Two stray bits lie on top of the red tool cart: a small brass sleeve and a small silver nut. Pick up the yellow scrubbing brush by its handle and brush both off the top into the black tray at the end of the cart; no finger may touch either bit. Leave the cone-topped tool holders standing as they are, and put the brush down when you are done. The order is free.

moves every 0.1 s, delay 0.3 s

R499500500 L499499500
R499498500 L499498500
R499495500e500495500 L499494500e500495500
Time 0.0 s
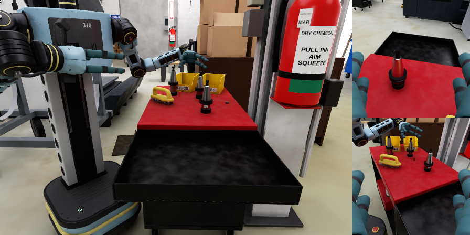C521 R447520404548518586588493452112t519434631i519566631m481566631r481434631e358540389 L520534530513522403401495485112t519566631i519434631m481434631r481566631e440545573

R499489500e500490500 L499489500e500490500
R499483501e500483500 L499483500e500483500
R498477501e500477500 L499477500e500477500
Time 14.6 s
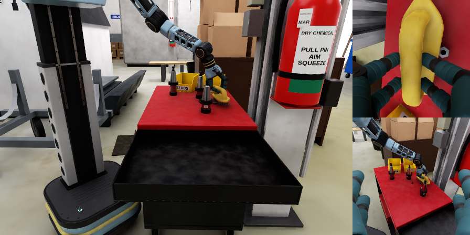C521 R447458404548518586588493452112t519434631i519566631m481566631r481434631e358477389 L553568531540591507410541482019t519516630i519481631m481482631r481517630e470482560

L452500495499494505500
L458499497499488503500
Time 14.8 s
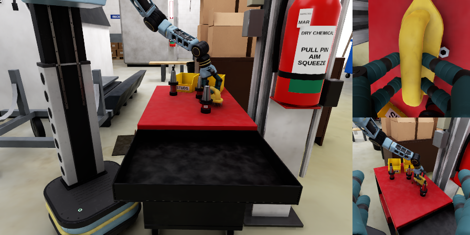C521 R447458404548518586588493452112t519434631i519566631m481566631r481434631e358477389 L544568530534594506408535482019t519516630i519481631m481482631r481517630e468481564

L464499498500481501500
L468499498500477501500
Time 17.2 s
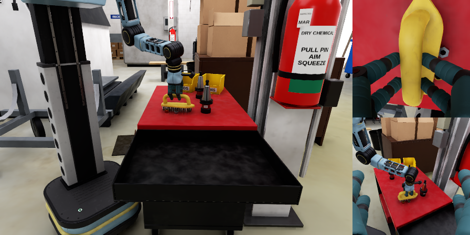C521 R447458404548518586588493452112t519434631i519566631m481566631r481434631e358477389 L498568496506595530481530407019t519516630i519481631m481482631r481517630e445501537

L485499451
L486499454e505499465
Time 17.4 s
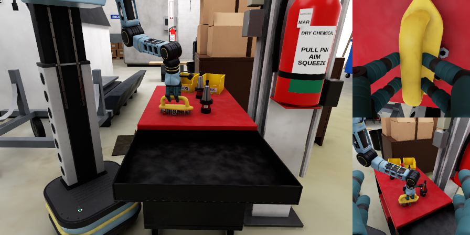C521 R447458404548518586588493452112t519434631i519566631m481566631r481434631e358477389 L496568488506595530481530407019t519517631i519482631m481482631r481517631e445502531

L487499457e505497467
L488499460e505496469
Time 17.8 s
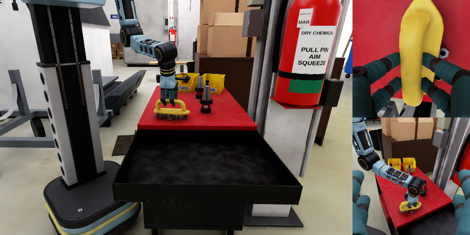C521 R447458403548518586588493452112t519434631i519566631m481566631r481434631e358477389 L491568473506595530481530407019t519517631i519482631m481482631r481518631e446502520

L489499465
L490499469
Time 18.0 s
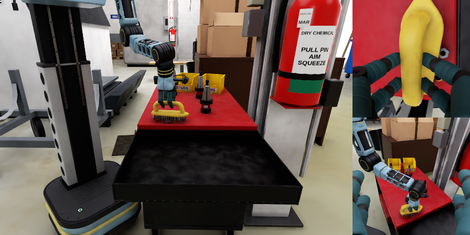C521 R447458403548518586588493452112t519434631i519566631m481566631r481434631e358477389 L490568467506595530481530407019t519517631i519482631m481482631r481518631e446501515

L493499478
hold
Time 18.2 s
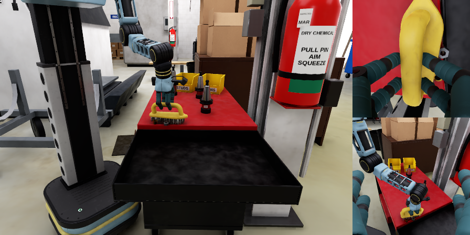C521 R447458403548518586588493452112t519434631i519566631m481566631r481434631e358477389 L488568462506595530481530407019t519517631i519482631m481482631r481518631e447501511

hold
hold
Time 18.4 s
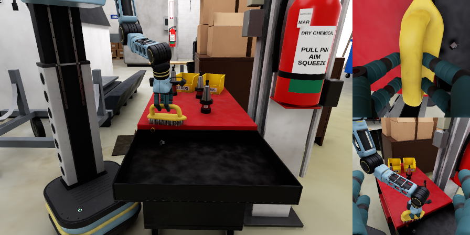C521 R447458403548518586588493452112t519434631i519566631m481566631r481434631e358477389 L487568457506595530480530407019t519517631i519482631m481482631r481518631e447500507

hold
hold
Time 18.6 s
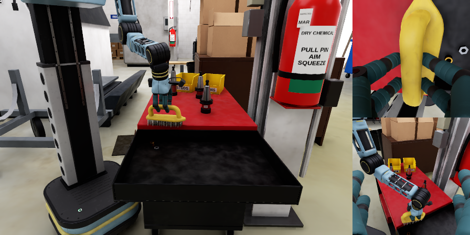C521 R447458403548518586588493452112t519434631i519566631m481566631r481434631e358477389 L487568456506595529480530407019t519517631i519482631m481482631r481518631e447499506

hold
hold
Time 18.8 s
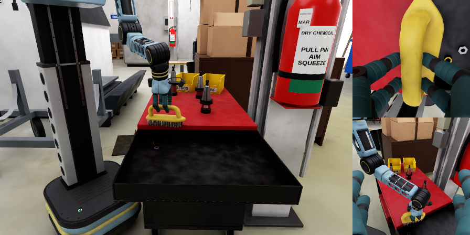C521 R447458403548518586588493452112t519434631i519566631m481566631r481434631e358477389 L486568456506595529480530407019t519517631i519482631m481482631r481518631e447499506

L500500501
L501500502
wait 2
L500493509
L500487519
L500484533
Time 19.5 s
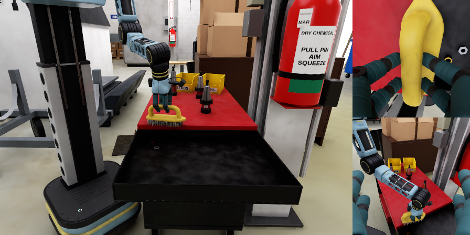C521 R447458403548518586588493452112t519434631i519566631m481566631r481434631e358477389 L487568456506595529480530407019t519517631i519482631m481482631r481518631e447499506

L501486543
L500495546
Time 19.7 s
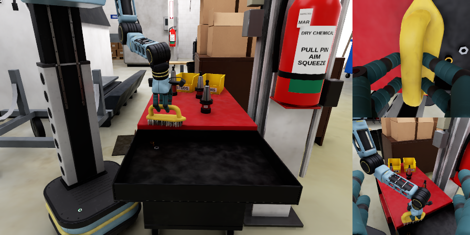C521 R447458403548518586588493452112t519434631i519566631m481566631r481434631e358477389 L487567458506595529480530407019t519517631i519482631m481482631r481518631e446500508

L501503543
L501511533
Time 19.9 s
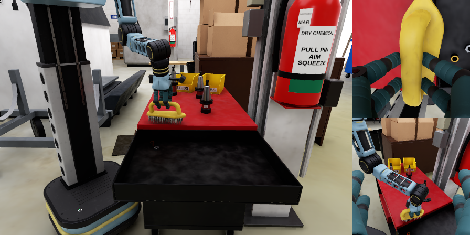C521 R447458403548518586588493452112t519434631i519566631m481566631r481434631e358477389 L487564463506596529480529406019t519517631i519482631m481482631r481518631e445501513

L501514522
L500511513
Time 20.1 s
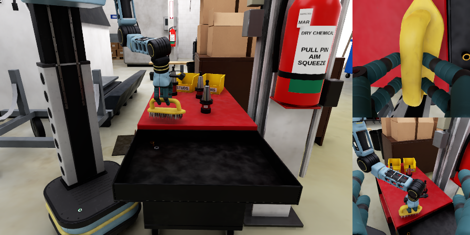C521 R447458404548518586588493452112t519434631i519566631m481566631r481434631e358477389 L487564470506596529481529406019t519517631i519482631m481482631r481518631e443502519

hold
hold
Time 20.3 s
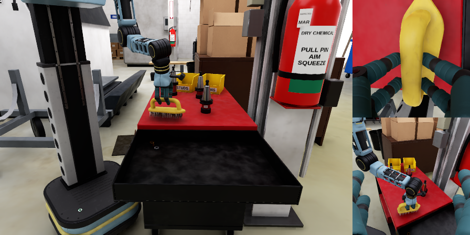C521 R447458404548518586588493452112t519434631i519566631m481566631r481434631e358477389 L487567475506596529480529406019t519517631i519482631m481482631r481518631e442502522

hold
hold
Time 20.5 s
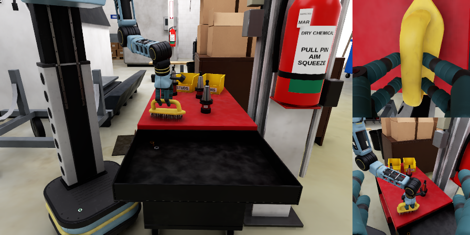C521 R447458403548518586588493452112t519434631i519566631m481566631r481434631e358477389 L487568476506595529480530407019t519517631i519482631m481482631r481518631e442502523

hold
Lt500493498i500512496m500512496r500489497
Lt500501500i500499500m500499500r500501500
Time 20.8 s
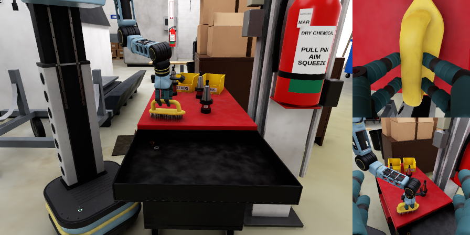C521 R447458403548518586588493452112t519434631i519566631m481566631r481434631e358477389 L487568476506595529480530407019t519517631i519482631m481482631r481518631e442502523

L500499500t500502500i500498500m500498500r500502500
Lt500504500i500496500m500496500r500504500
L500498500t500511500i500490500m500490500r500510500
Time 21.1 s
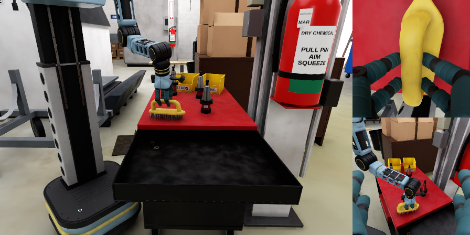C521 R447458403548518586588493452112t519434631i519566631m481566631r481434631e358477389 L487568476506595529480530407020t519518631i519481631m481482631r481519631e442502523

L499496500t500525499i500478500m500478500r500524499e504500501
L499489498t500532499i500469500m500469500r500532500
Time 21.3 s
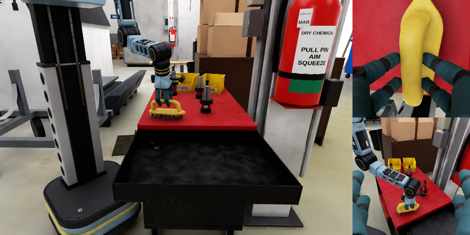C521 R447458403548518586588493452112t519434631i519566631m481566631r481434631e358477389 L487568476506595529480530407024t519520631i519479631m481480631r481521631e442502523

L498481496t500524499i500475500r500525500
L498471494r500514500
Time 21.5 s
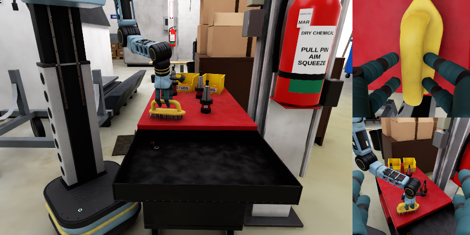C521 R447458403548518586588493452112t519434631i519566631m481566631r481434631e358477389 L487568476506595529480530407042t519530632i519472631m481472631r481529631e442502523

L498463494498500500500t500503500
L499454498493500501500
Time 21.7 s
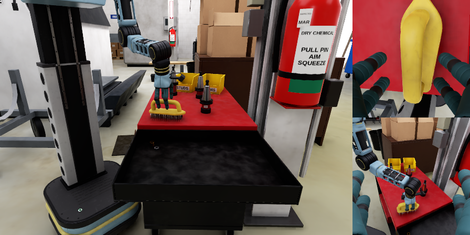C521 R447458403548518586588493452112t519434631i519566631m481566631r481434631e358477389 L487566475506596529480530406081t519550631i519453632m481453632r481548632e443503524

L499448503488500503500
L500446508485500503500
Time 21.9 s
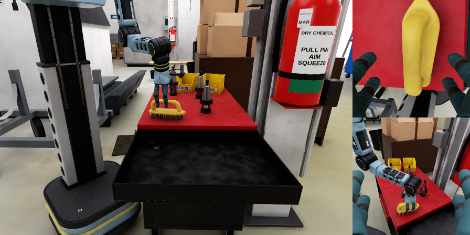C521 R447458403548518586588493452112t519434631i519566631m481566631r481434631e358477389 L487561474506596529480529406089t519553631i519448631m481448631r481552631e442503523

L500448510485500504500e494500518
L500456510487500503500
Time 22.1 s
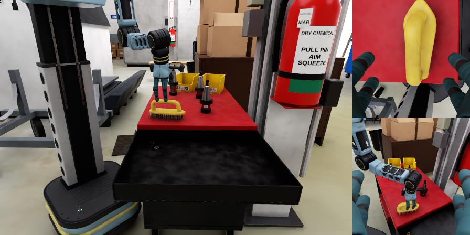C521 R447458403548518586588493452112t519434631i519566631m481566631r481434631e358477389 L487553474505597524480524405090t519553631i519447631m481447631r481553631e441503525

L500466508490500503500
L500479505
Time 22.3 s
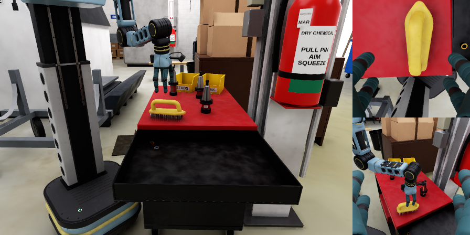C521 R447458404548518586588493452112t519434631i519566631m481566631r481434631e358477389 L486545475504599515480516403090t519553631i519447631m481447631r481553631e440503528

L500489503497500501500
hold
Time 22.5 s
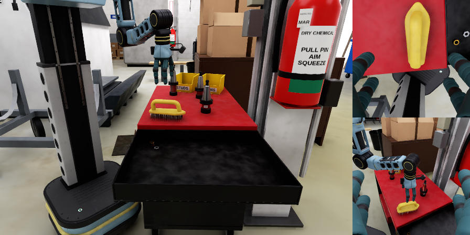C521 R447458404548518586588493452112t519434631i519566631m481566631r481434631e358477389 L486539476502600509480509402090t519553631i519447631m481447631r481553631e439503530

hold
hold
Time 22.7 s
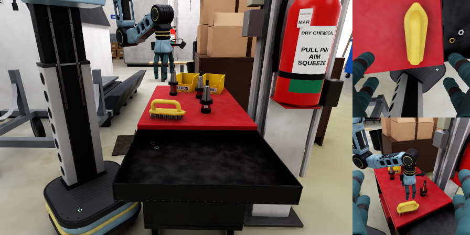C521 R447458404548518586588493452112t519434631i519566631m481566631r481434631e358477389 L486537476501600506480507402090t519553631i519447631m481447631r481553631e439502530

hold
hold
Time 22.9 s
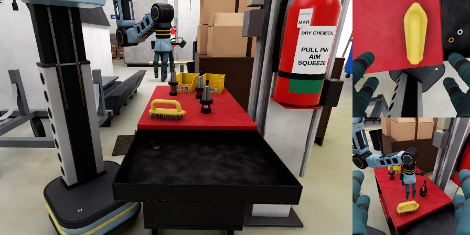C521 R447458403548518586588493452112t519434631i519566631m481566631r481434631e358477389 L486536476501600506480506402090t519553631i519447631m481447631r481553631e439502530

hold
hold
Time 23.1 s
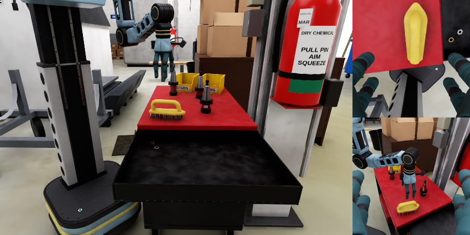C521 R447458404548518586588493452112t519434631i519566631m481566631r481434631e358477389 L486536477501600506480506402090t519553631i519447631m481447631r481553631e439502530

hold
hold
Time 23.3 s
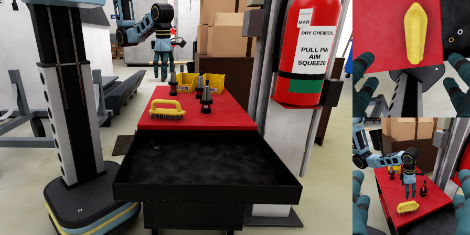C521 R447458403548518586588493452112t519434631i519566631m481566631r481434631e358477389 L486536477501600506480506402090t519553631i519447631m481447631r481553631e439502530

hold
hold
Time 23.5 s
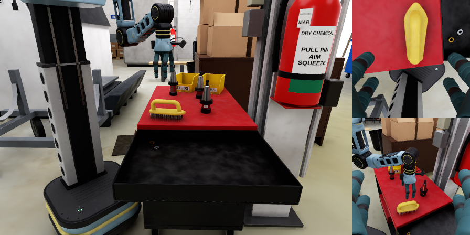C521 R447458403548518586588493452112t519434631i519566631m481566631r481434631e358477389 L487536477501600506480506402090t519553631i519447631m481447631r481553631e439502530

done
